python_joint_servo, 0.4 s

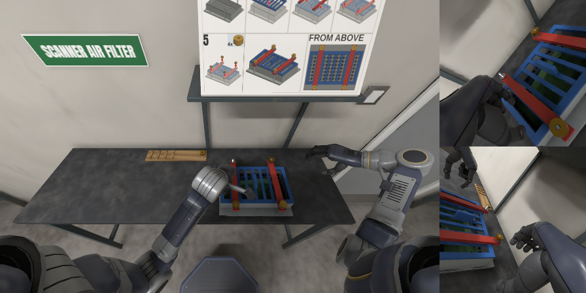R joints 62 38 -21 77 76 -106 -73, 453 -378 181, 21 31 -93, 53 76 38, 65, tips 15 7 124, 21 86 126, 4 87 125, -12 87 122, -28 89 109. L joints -32 13 -10 113 -11 -91 19, 393 -31 132, 0 0 -100, -94 35 0, 24, tips 15 -19 124, 15 -74 126, 6 -44 74, -10 -40 66, -21 -39 59. Torso joints 686. Base. Head 0 49. Camera 111 -2 685, 66 0 -75, 0 -100 0
right.servo_j([1.090, 0.660, -0.359, 1.348, 1.329, -1.853, -1.268])
right.gripper.move(0.065)
right.move_thumb(0.015, 0.007, 0.124)
right.move_index(0.021, 0.086, 0.126)
right.move_middle(0.004, 0.087, 0.125)
right.move_ring(-0.012, 0.087, 0.122)
right.move_little(-0.028, 0.089, 0.109)
left.servo_j([-0.565, 0.229, -0.180, 1.964, -0.194, -1.585, 0.337])
left.gripper.move(0.024)
left.move_thumb(0.015, -0.019, 0.124)
left.move_index(0.015, -0.074, 0.126)
left.move_middle(0.006, -0.044, 0.074)
left.move_ring(-0.010, -0.040, 0.066)
left.move_little(-0.021, -0.039, 0.059)
torso.move(0.686)
base.move(0.000, 0.000, 0.000)
head.move(0.001, 0.850)

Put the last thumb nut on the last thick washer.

right.gripper.move(0.064)
right.move_thumb(0.015, 0.006, 0.124)
right.move_ring(-0.013, 0.087, 0.122)
left.servo_j([-0.512, 0.339, -0.118, 1.822, -0.289, -1.594, 0.478])
left.gripper.move(0.025)
